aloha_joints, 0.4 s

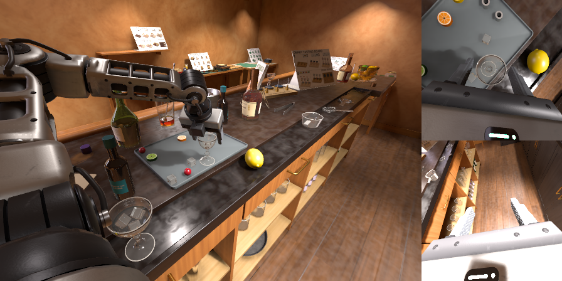R joints 113 64 -91 119 63 -64 -125, 530 -232 247, 84 12 -53, 14 -99 0, 76. L joints -9 107 5 114 -103 65 64, 437 456 95, 42 26 -87, 51 -86 0, 74. Torso joints 484. Base. Head 48 30. Camera 101 67 382, 58 64 -50, 74 -67 0
[-0.154, 1.872, 0.094, 1.994, -1.795, 1.130, 1.121, 0.67, 1.964, 1.121, -1.591, 2.085, 1.094, -1.120, -2.173, 0.69, 0.484, 0.000, 0.000, 0.000, 0.837, 0.523]

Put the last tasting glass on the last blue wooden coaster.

[-0.155, 1.872, 0.095, 1.993, -1.795, 1.130, 1.121, 0.47, 1.964, 1.120, -1.591, 2.085, 1.094, -1.120, -2.173, 0.69, 0.484, 0.000, 0.000, 0.000, 0.834, 0.523]
